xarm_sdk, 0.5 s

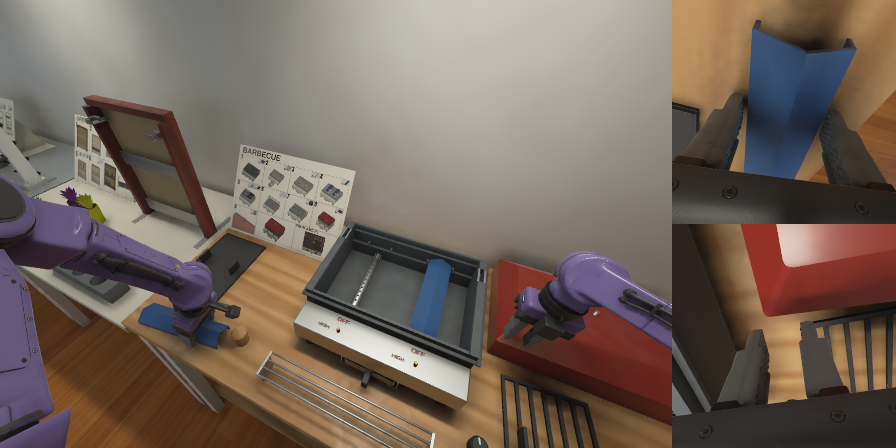R 506 -295 875, 3 12 -99, -22 -97 -12, 29. L 414 437 777, 1 26 -97, -100 7 0, 66. Base. Camera 132 19 1443, 74 17 -65, 22 -98 0
right.set_servo_cartesian([505.7, -294.5, 875.4, -173.1, -0.1, -12.7])
right.set_gripper_position(262)
left.set_servo_cartesian([413.7, 436.9, 776.8, 179.7, 15.2, -94.3])
left.set_gripper_position(594)
base.move(0.0, 0.0, 0.0)

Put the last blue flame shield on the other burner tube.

right.set_servo_cartesian([505.7, -294.7, 875.2, -173.0, -0.1, -12.7])
left.set_servo_cartesian([413.6, 436.6, 776.9, 179.8, 15.2, -94.6])
left.set_gripper_position(430)
base.move(-0.1, 0.0, 0.0)
